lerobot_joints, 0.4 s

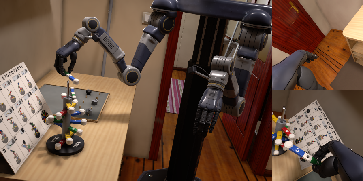R joints 32 35 14 102 3 -100 -17, 444 -489 998, 0 -1 -100, 88 -47 0, 10, tips 15 35 124, 23 60 126, 6 60 125, -10 43 56, -22 42 51. L joints -9 18 -5 114 -7 -96 12, 472 125 951, 0 0 -100, -100 0 0, 96, tips 15 12 123, 21 -106 124, 4 -106 125, -13 -107 122, -28 -104 102. Torso joints 615. Base. Camera 1460 254 1417, -87 -35 -35, -41 90 12
{"right_j1.pos": 31.9, "right_j2.pos": 35.0, "right_j3.pos": 14.2, "right_j4.pos": 101.7, "right_j5.pos": 2.5, "right_j6.pos": -100.0, "right_j7.pos": -16.8, "right_grip.pos": 11, "right_thumb_x.pos": 15.0, "right_thumb_y.pos": 34.8, "right_thumb_z.pos": 124.3, "right_index_x.pos": 23.4, "right_index_y.pos": 60.0, "right_index_z.pos": 125.7, "right_middle_x.pos": 6.0, "right_middle_y.pos": 60.2, "right_middle_z.pos": 124.7, "right_ring_x.pos": -10.1, "right_ring_y.pos": 42.9, "right_ring_z.pos": 55.7, "right_little_x.pos": -22.0, "right_little_y.pos": 42.0, "right_little_z.pos": 51.2, "left_j1.pos": -9.4, "left_j2.pos": 18.2, "left_j3.pos": -5.3, "left_j4.pos": 113.5, "left_j5.pos": -7.3, "left_j6.pos": -95.6, "left_j7.pos": 11.8, "left_grip.pos": 100, "left_thumb_x.pos": 15.0, "left_thumb_y.pos": 12.0, "left_thumb_z.pos": 123.1, "left_index_x.pos": 21.1, "left_index_y.pos": -105.7, "left_index_z.pos": 124.2, "left_middle_x.pos": 4.0, "left_middle_y.pos": -106.2, "left_middle_z.pos": 125.3, "left_ring_x.pos": -12.6, "left_ring_y.pos": -106.9, "left_ring_z.pos": 121.5, "left_little_x.pos": -28.2, "left_little_y.pos": -104.4, "left_little_z.pos": 102.2, "t1.pos": 615.4, "forward.pos": 0.0, "left.pos": 0.0, "turn_left.pos": 0.0}

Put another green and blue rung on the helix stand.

{"right_j1.pos": 26.4, "right_j2.pos": 48.3, "right_j3.pos": 9.6, "right_j4.pos": 92.1, "right_j5.pos": 7.9, "right_j6.pos": -105.6, "right_j7.pos": -20.6, "right_grip.pos": 0, "right_thumb_x.pos": 17.8, "right_thumb_y.pos": 60.3, "right_thumb_z.pos": 113.8, "right_index_x.pos": 21.8, "right_index_y.pos": 46.9, "right_index_z.pos": 121.0, "right_middle_x.pos": 5.4, "right_middle_y.pos": 48.8, "right_middle_z.pos": 119.3, "right_ring_x.pos": -10.4, "right_ring_y.pos": 42.3, "right_ring_z.pos": 55.7, "right_little_x.pos": -21.6, "right_little_y.pos": 42.0, "right_little_z.pos": 51.3, "left_j1.pos": -9.4, "left_j2.pos": 18.2, "left_j3.pos": -5.3, "left_j4.pos": 113.6, "left_j5.pos": -7.3, "left_j6.pos": -95.6, "left_j7.pos": 11.8, "left_grip.pos": 100, "left_thumb_x.pos": 15.0, "left_thumb_y.pos": 12.0, "left_thumb_z.pos": 123.1, "left_index_x.pos": 21.1, "left_index_y.pos": -105.7, "left_index_z.pos": 124.2, "left_middle_x.pos": 4.0, "left_middle_y.pos": -106.2, "left_middle_z.pos": 125.3, "left_ring_x.pos": -12.6, "left_ring_y.pos": -106.9, "left_ring_z.pos": 121.5, "left_little_x.pos": -28.2, "left_little_y.pos": -104.4, "left_little_z.pos": 102.2, "t1.pos": 615.4, "forward.pos": 0.0, "left.pos": 0.0, "turn_left.pos": 0.0}
